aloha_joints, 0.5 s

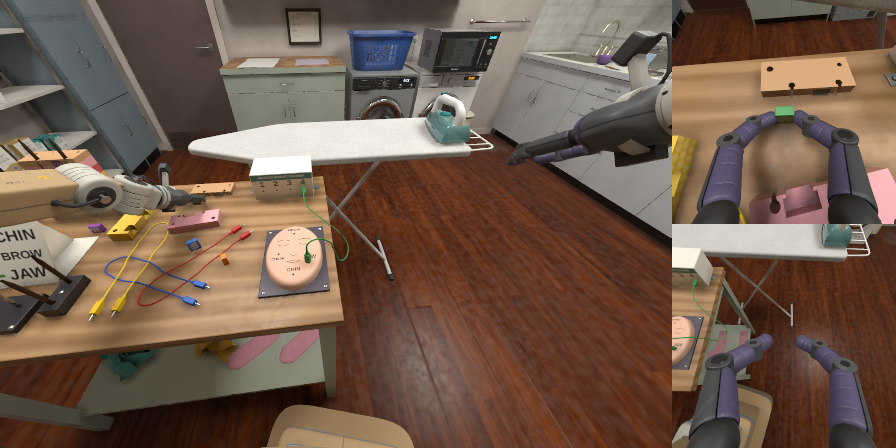R joints 145 46 -104 119 -70 3 -117, 479 -238 291, 69 18 -70, 25 -97 0, 26, tips 0 -22 146, 0 21 146. L joints 102 59 -127 76 -19 -15 -151, 614 536 22, 75 16 -64, 21 -98 0, 16, tips 0 17 146, 0 -15 146. Torso joints 407. Base. Camera 113 13 460, 72 10 -69, 14 -99 0
[1.776, 1.021, -2.210, 1.322, -0.335, -0.259, -2.634, 0.13, 0.000, 0.017, 0.146, 0.000, -0.015, 0.146, 2.523, 0.802, -1.819, 2.081, -1.214, 0.044, -2.050, 0.21, 0.000, -0.022, 0.146, 0.000, 0.021, 0.146, 0.407, 0.000, 0.000, 0.000]

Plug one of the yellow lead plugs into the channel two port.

[1.776, 1.021, -2.210, 1.321, -0.335, -0.258, -2.635, 0.02, 0.000, 0.015, 0.145, 0.000, -0.012, 0.145, 2.524, 0.802, -1.819, 2.082, -1.215, 0.044, -2.049, 0.21, 0.000, -0.022, 0.146, 0.000, 0.021, 0.146, 0.407, 0.000, 0.000, 0.000]
